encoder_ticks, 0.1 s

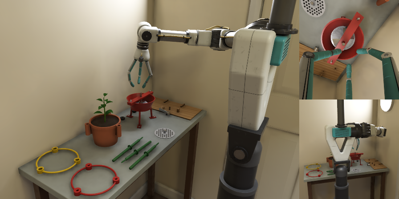R joints 74 52 -74 95 74 -89 38, 647 -346 1024, 13 -2 -99, 99 4 13, 48, tips 0 -31 199, 26 15 199, -27 15 199. Torso joints 465. Base. Camera -114 751 1488, 49 -78 -38, -84 -54 2
2887,2645,1211,3123,2892,1034,2482,48,0,-31,199,26,15,199,-27,15,199,465,0,0,2048

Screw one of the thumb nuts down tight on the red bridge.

2909,2657,1198,3123,2853,1067,2243,49,0,-31,199,26,15,199,-26,15,199,465,0,0,2048
